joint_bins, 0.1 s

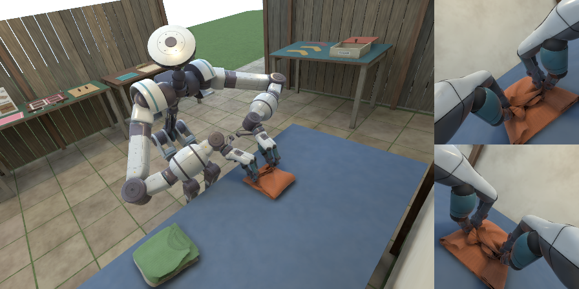R joints 75 41 -61 129 5 -81 66, 686 -47 51, 38 6 -92, 92 10 39, 0, tips 21 44 154, 33 62 155, 5 64 155. L joints 99 52 -88 128 12 -63 78, 700 76 52, 37 -11 -92, -89 24 -39, 0, tips 20 -45 153, 28 -63 155, 6 -62 154. Torso joints 371. Base. Camera 1247 -669 828, -66 51 -56, 68 72 -15

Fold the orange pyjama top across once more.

128 128 129 128 130 128 128 0 127 111 132 129 144 131 128 140 130 128 128 128 128 130 129 127 4 127 144 132 129 112 131 128 116 130 128 128 128 128
